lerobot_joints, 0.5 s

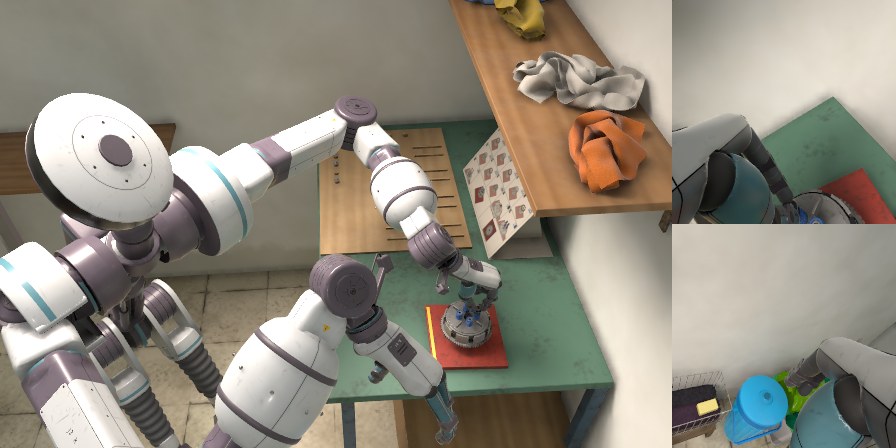R joints 108 14 -58 105 52 -114 70, 686 101 458, 0 0 -100, 100 0 0, 119, tips 21 -14 152, 30 130 154, 6 130 155. L joints -5 82 16 123 36 -78 85, 559 579 136, 3 5 -100, -66 -75 -6, 0, tips 22 -45 153, 25 -71 155, 9 -56 79. Torso joints 474. Base. Camera 959 -336 1351, -50 52 -69, 75 66 -4
{"right_j1.pos": 108.3, "right_j2.pos": 14.4, "right_j3.pos": -58.2, "right_j4.pos": 104.8, "right_j5.pos": 51.7, "right_j6.pos": -113.6, "right_j7.pos": 70.2, "right_grip.pos": 100, "right_thumb_x.pos": 21.3, "right_thumb_y.pos": -13.6, "right_thumb_z.pos": 151.9, "right_index_x.pos": 29.9, "right_index_y.pos": 129.6, "right_index_z.pos": 153.6, "right_middle_x.pos": 5.8, "right_middle_y.pos": 130.3, "right_middle_z.pos": 154.5, "left_j1.pos": -4.8, "left_j2.pos": 81.8, "left_j3.pos": 15.9, "left_j4.pos": 122.8, "left_j5.pos": 36.3, "left_j6.pos": -78.1, "left_j7.pos": 85.4, "left_grip.pos": 0, "left_thumb_x.pos": 22.4, "left_thumb_y.pos": -45.3, "left_thumb_z.pos": 153.2, "left_index_x.pos": 24.8, "left_index_y.pos": -70.7, "left_index_z.pos": 155.3, "left_middle_x.pos": 8.6, "left_middle_y.pos": -56.0, "left_middle_z.pos": 78.6, "t1.pos": 473.7, "forward.pos": 0.0, "left.pos": 0.0, "turn_left.pos": 0.0}

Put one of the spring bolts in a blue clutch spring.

{"right_j1.pos": 108.3, "right_j2.pos": 14.5, "right_j3.pos": -58.2, "right_j4.pos": 104.9, "right_j5.pos": 51.7, "right_j6.pos": -113.6, "right_j7.pos": 70.2, "right_grip.pos": 100, "right_thumb_x.pos": 21.2, "right_thumb_y.pos": -13.5, "right_thumb_z.pos": 151.9, "right_index_x.pos": 30.0, "right_index_y.pos": 129.5, "right_index_z.pos": 153.6, "right_middle_x.pos": 5.7, "right_middle_y.pos": 130.2, "right_middle_z.pos": 154.5, "left_j1.pos": -4.7, "left_j2.pos": 81.7, "left_j3.pos": 15.9, "left_j4.pos": 123.0, "left_j5.pos": 36.0, "left_j6.pos": -78.2, "left_j7.pos": 85.5, "left_grip.pos": 0, "left_thumb_x.pos": 24.4, "left_thumb_y.pos": -55.3, "left_thumb_z.pos": 150.2, "left_index_x.pos": 26.2, "left_index_y.pos": -60.8, "left_index_z.pos": 152.2, "left_middle_x.pos": 8.6, "left_middle_y.pos": -56.0, "left_middle_z.pos": 78.5, "t1.pos": 473.7, "forward.pos": 0.2, "left.pos": -0.1, "turn_left.pos": 0.0}
